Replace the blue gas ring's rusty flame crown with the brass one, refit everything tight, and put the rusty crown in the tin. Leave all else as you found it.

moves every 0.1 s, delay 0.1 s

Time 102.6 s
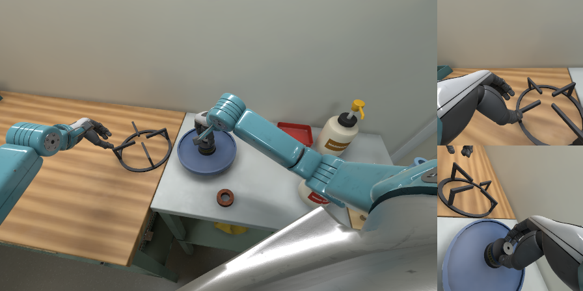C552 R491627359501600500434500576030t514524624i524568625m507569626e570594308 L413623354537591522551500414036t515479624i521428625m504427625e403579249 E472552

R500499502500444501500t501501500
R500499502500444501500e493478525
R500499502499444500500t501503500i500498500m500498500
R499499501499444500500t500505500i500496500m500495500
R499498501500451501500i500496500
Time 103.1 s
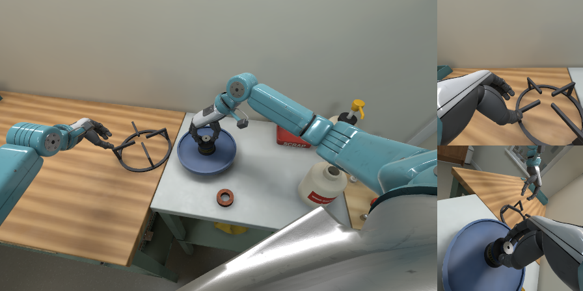C552 R491627359501600500402501482028t515526624i524568625m507568625e565582322 L413623354536591521551500414036t515479624i521428625m504427625e403579249 E472552

R499498500500490501500t500501500i500499500m500499500
R500499500500532500500t500506498i499498499m500499499
R501500499500552500500t501511497i499496499m500497499
R500500499500556501500t501512497i499495499m500496499
R499500500500556501500t503511497i499494498m499495498e517520476
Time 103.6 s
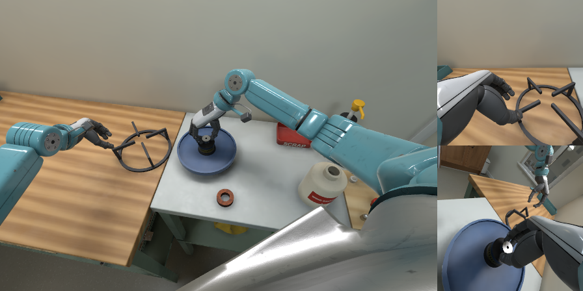C552 R491627359501600500400501505021t514530624i524565625m507565625e572585317 L413622354537591522551500414036t515479624i521428625m504427625e403579249 E472552

R499500500501557500500t503511497i499494498
R499499500501557500500t503512497
R499499500501557501500
R499499501501557501500m500497499
R499499501501557500500
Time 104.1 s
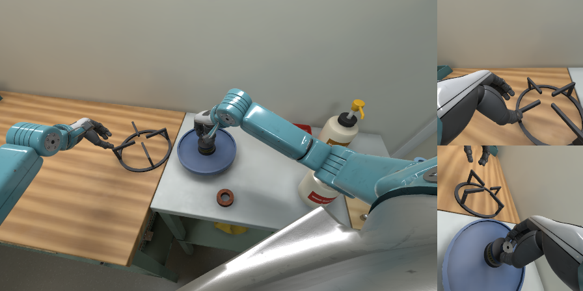C552 R491627359500600499454500589020t514530624i523565625m506564624e564598305 L413623354537591521551500414036t515479624i521428625m504427625e403579249 E472552

R499499501501557499500
R499499501500558499500t502509498i500496499
R500499501500558500500t501503500i500499500m500499500
R500499501501549499500t500499500i500501500m500501500
R500499501501510499500i500502500m500502500e490497502
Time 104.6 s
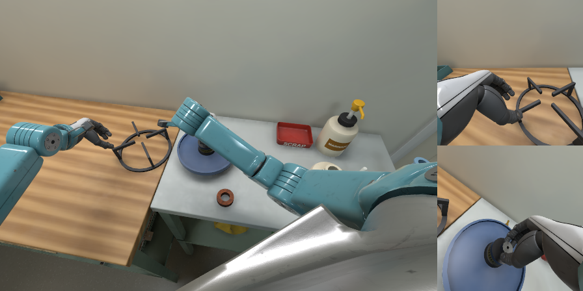C552 R491627359499600499554501584021t513528624i524565625m506564624e535599300 L413623354537591522551500414036t515479624i521428625m504427625e403579249 E472552

R500499501501469499500t501499500i500503500m500502500
R501500500500448499500i500502500
R501500500500443500500i499500500e556500508
R500500500500443500500t500501499i500499500
R500500500500443500500
